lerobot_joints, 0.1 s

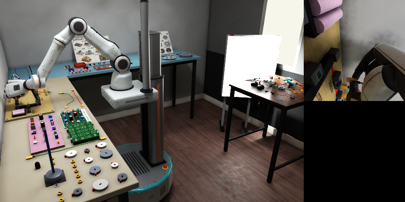R joints 2 38 106 76 -54 -86, 736 -225 920, 7 -86 -51, 100 3 8, 0, tips 25 54 154, 26 78 156, 9 64 89, -15 61 79, -31 59 72. Torso joints 529. Base. Camera 606 1561 1516, -41 -82 -39, -89 45 -2
{"j1.pos": 2.2, "j2.pos": 38.3, "j3.pos": 105.8, "j4.pos": 76.2, "j5.pos": -54.3, "j6.pos": -85.6, "grip.pos": 0, "thumb_x.pos": 24.9, "thumb_y.pos": 53.6, "thumb_z.pos": 154.0, "index_x.pos": 26.3, "index_y.pos": 78.4, "index_z.pos": 155.7, "middle_x.pos": 9.4, "middle_y.pos": 63.9, "middle_z.pos": 89.0, "ring_x.pos": -14.7, "ring_y.pos": 61.0, "ring_z.pos": 79.1, "little_x.pos": -31.2, "little_y.pos": 59.4, "little_z.pos": 71.8, "t1.pos": 528.5, "forward.pos": 0.0, "left.pos": 0.0, "turn_left.pos": 0.0}

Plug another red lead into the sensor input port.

{"j1.pos": 1.8, "j2.pos": 40.3, "j3.pos": 104.4, "j4.pos": 76.6, "j5.pos": -56.3, "j6.pos": -84.3, "grip.pos": 0, "thumb_x.pos": 26.8, "thumb_y.pos": 69.2, "thumb_z.pos": 146.3, "index_x.pos": 29.1, "index_y.pos": 62.6, "index_z.pos": 146.5, "middle_x.pos": 9.4, "middle_y.pos": 64.0, "middle_z.pos": 89.0, "ring_x.pos": -15.1, "ring_y.pos": 61.5, "ring_z.pos": 78.7, "little_x.pos": -30.0, "little_y.pos": 58.7, "little_z.pos": 72.7, "t1.pos": 528.6, "forward.pos": 0.1, "left.pos": 0.2, "turn_left.pos": 0.0}
